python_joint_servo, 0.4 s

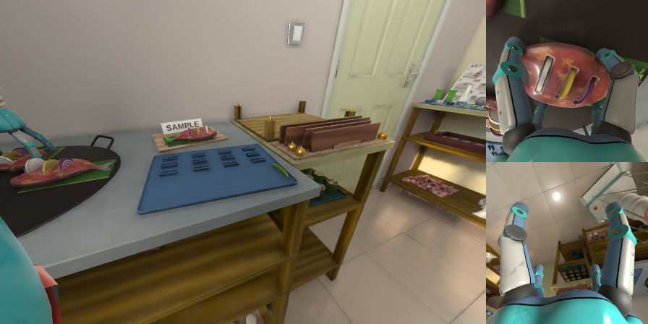R joints 66 98 -28 123 121 -110 -38, 301 -379 313, 0 0 -100, 0 100 0, 126, tips 0 -73 123, 72 0 123, 0 72 123, -72 0 123. L joints -38 60 49 80 -111 94 79, 93 765 18, 0 0 -100, -51 86 0, 102, tips 0 59 124, 77 0 121, 0 -56 123, -75 0 122. Torso joints 419. Base. Head 40 27. Camera 146 59 221, 68 57 -45, 64 -77 0
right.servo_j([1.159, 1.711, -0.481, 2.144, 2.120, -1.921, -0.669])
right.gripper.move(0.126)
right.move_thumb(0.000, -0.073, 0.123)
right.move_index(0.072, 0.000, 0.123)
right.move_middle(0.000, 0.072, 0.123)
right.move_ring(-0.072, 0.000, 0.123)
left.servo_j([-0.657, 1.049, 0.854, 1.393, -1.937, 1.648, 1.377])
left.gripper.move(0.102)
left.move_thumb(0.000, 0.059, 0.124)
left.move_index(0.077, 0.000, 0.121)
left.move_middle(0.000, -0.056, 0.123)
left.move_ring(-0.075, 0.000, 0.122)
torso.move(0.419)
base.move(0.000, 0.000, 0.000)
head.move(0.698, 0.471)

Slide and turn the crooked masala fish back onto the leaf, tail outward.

left.servo_j([-0.659, 1.051, 0.858, 1.395, -1.933, 1.650, 1.378])
left.gripper.move(0.106)
left.move_thumb(0.000, 0.062, 0.124)
left.move_index(0.077, 0.000, 0.122)
left.move_middle(0.000, -0.059, 0.123)
left.move_ring(-0.075, 0.000, 0.121)
